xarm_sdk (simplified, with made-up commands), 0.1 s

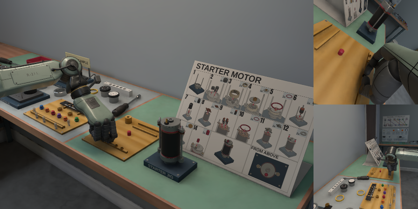R 483 208 13, 2 -3 -100, 79 -61 3, 0, tips 22 44 129, 25 67 131, 8 53 79, -13 50 70. Base. Camera 764 -689 580, -10 90 -42, 99 11 -1
arm.set_servo_cartesian([482.6, 208.5, 12.7, 178.0, 0.4, 52.1])
arm.set_gripper_position(0)
arm.move_thumb(22.2, 43.5, 128.6)
arm.move_index(25.2, 66.6, 130.7)
arm.move_middle(8.4, 53.3, 78.8)
arm.move_ring(-13.2, 50.4, 69.7)
base.move(0.0, 0.0, 0.0)

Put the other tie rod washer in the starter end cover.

arm.set_servo_cartesian([482.7, 208.6, 16.3, 178.0, 0.4, 52.1])
arm.set_gripper_position(2)
arm.move_thumb(23.1, 47.2, 127.2)
arm.move_index(25.7, 63.5, 129.3)
arm.move_middle(8.4, 53.4, 78.8)
arm.move_ring(-13.2, 50.4, 69.6)
base.move(0.1, 0.0, 0.0)
